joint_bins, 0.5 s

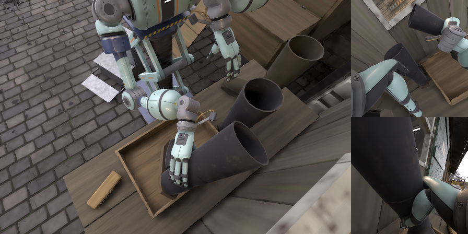R joints 37 14 -21 100 -37 -85 75, 688 -300 245, 64 -23 -73, 33 -77 54, 77, tips 11 1 124, 22 94 125, 5 93 126, -12 94 123. L joints 105 23 -83 121 70 -99 96, 455 5 327, 0 0 -100, -100 0 0, 96, tips 15 12 123, 21 -106 124, 4 -106 125, -13 -107 122. Torso joints 341. Camera 700 -367 809, -33 23 -92, 57 82 0

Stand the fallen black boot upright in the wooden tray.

136 124 123 112 109 102 198 166 129 128 128 128 128 128 128 128 128 128 126 127 128 128 128 128 128 128 128 255 128 128 128 128 128 128 128 128 128 128 128 128 127
